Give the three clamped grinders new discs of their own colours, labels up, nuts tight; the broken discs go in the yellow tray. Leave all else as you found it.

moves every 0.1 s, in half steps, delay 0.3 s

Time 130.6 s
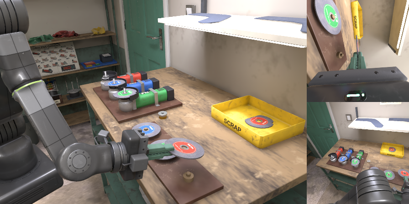C525 R504587379588523542521403510002e411502391

R445498615501498496500
R445498615501498496500
R446498617503500494500
R446498617
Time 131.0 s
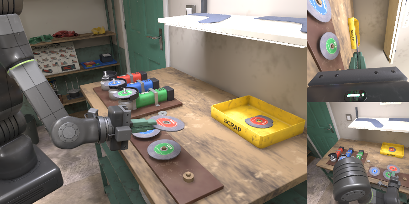C525 R492584403588519543517402509002e404494405

R448498612503498497500
R450498604503498497500
R453498595501500496500
R457498588501500496500
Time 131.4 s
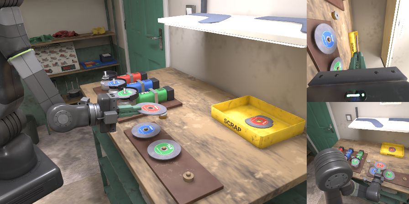C525 R481584427589516543515401507002e399490420

R461498584
R463498578503498497500
R463498575
R464498573500500497500
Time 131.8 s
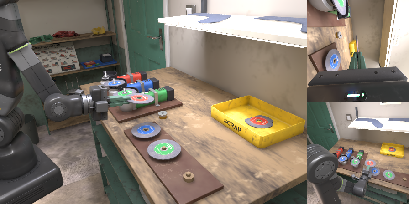C525 R471584446589513543512401506002e393489432

R464498573500500497500
R465500576501500496500
R463498578
R461498584503498497500
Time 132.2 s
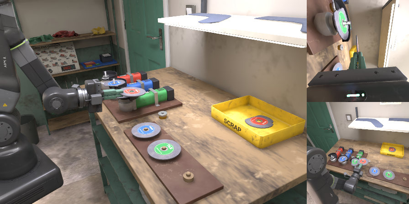C525 R464583462590511543510401505002e386488440

R458498586503498497500
R454500597503500497500
R450498604501500496500
R448498612501500496500
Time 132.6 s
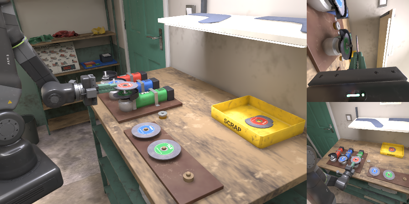C525 R455583479590508544507400504002e381488448

R446498614501498496500
R446498614503498497500
R446498614503498497500
R446498614503500494500
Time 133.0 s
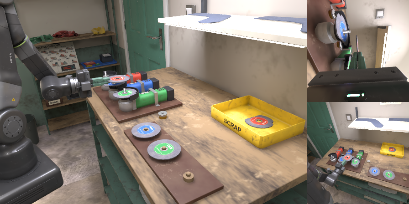C525 R444583502590505543504400503002e374490458

R446498614
R449500608501498496500
R454504599503498497500
R466512572
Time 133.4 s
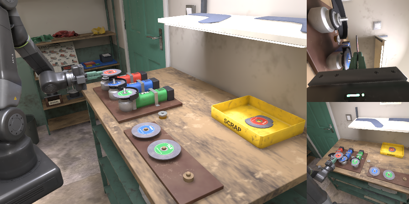C525 R432583527590502543501400501002e369494470

R480516545
R492510517
hold
R500498497
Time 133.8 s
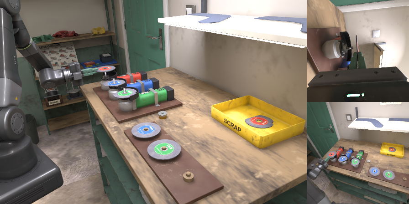C525 R424586543590500543500400500002e365499480

R500498497501500499500
hold
hold
hold
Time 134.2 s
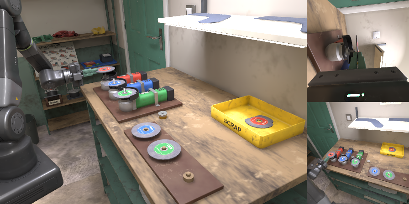C525 R424586544590500544500400500002e365499481

hold
R501498496
R503498494
R503498494
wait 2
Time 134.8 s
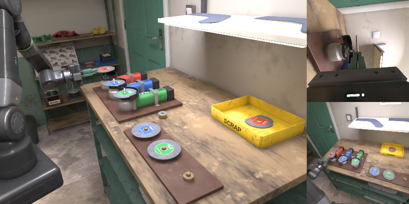C525 R424586544590500544500400500002e365499481

hold
R500502497499500501500
R500506497499500504500
R501508499497500506500
R501510499497500506500
R501510499497500506500
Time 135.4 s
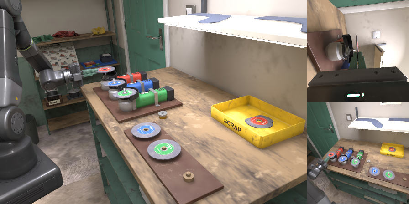C525 R424587543590501544501400501002e365499481

R501512499497500506500
R501512499496500507500
R500512497496500507500
R500510497497500506500
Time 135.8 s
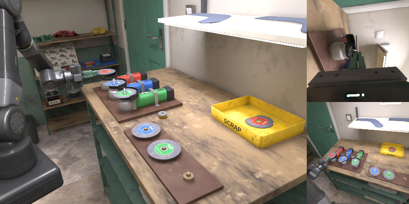C525 R424589543590506544505400503002e366499480

R501510499499500504500
R503508500
R504508498
R500506497
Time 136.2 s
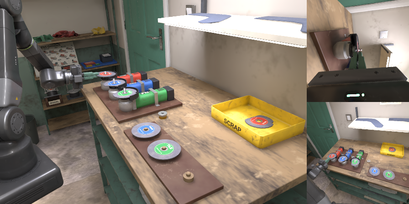C525 R424592543589511543510401505002e366499480

hold
R494502495
R493502493
R493504493503500497500
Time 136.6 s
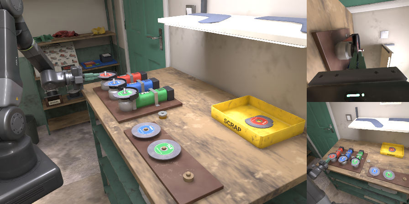C525 R424593544589510543509401505002e366500482

R494504495505500491500
R496506496505500488500
R498504496505500488500
hold
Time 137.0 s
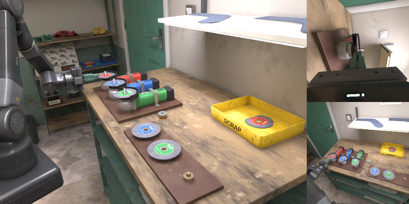C525 R424593543590506544506400502002e365501484

hold
R498500496500500500500
hold
R500498497
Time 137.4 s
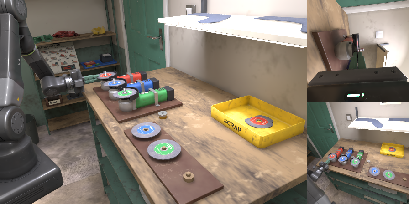C525 R424594543590500544500400500002e365504489

hold
hold
hold
R500498497500500500514
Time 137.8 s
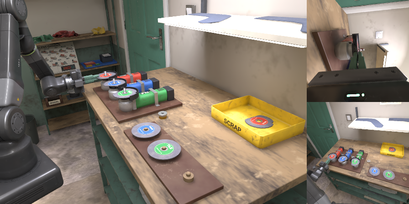C525 R424594543590500544500400500002e365504489

hold
hold
hold
hold
R490500493
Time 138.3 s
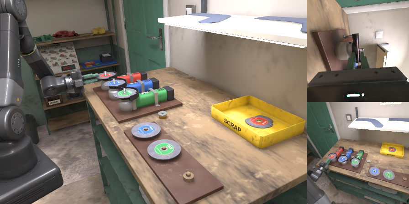C525 R424594543590500544500400500016e365504489

R474500487
R462494476
R459488465
R478472453
R505452442
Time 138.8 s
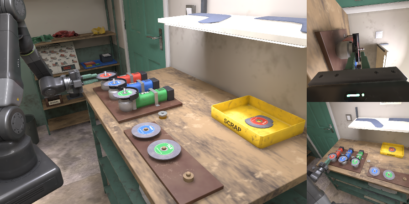C525 R420594542590500544500400500016e362503487

R530436427
R541434415
R545448405
R545468402
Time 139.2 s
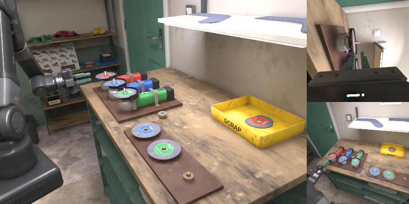C525 R418587531590500544500400500016e362495473

R539486416
R528494441
R516498468
R507500487
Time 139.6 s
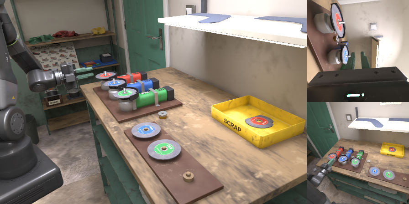C525 R427577512590500544500400500016e367488454

R503500497500502500500
R500500500
hold
R500510500
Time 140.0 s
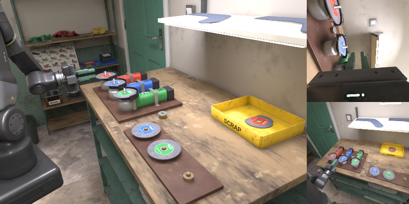C525 R430577506590500544500400500016e367488452

R504524501
R509546505
R513566507
R516568509
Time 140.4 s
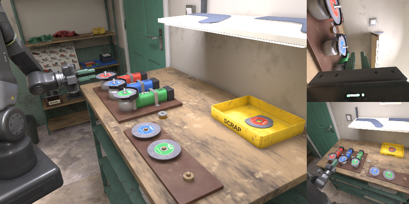C525 R430579506590500544500400500016e368489456

R520554511
R526530510
R530512512
R530502512
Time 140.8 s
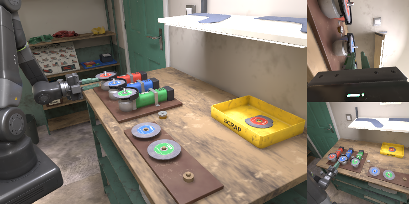C525 R433591508590500544500400500016e372499479

R529500510
R520498508
R509498503
hold
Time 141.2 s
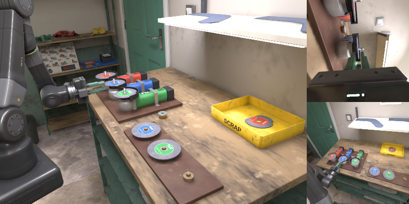C525 R440594511590500544500400500016e377501482

R499498499501500499484
hold
R499500499500500500500
R500500497
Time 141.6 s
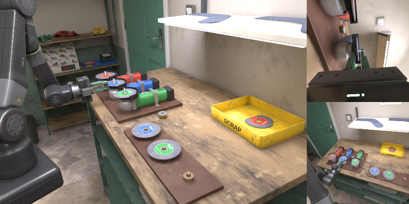C525 R441594511590500544500400500016e377501482

hold
hold
hold
hold
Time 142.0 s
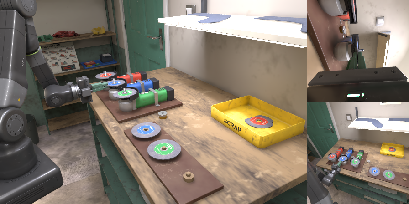C525 R441594511590500544500400500002e377501482

hold
R499500501
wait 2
R499496499
R499484499
R499470499
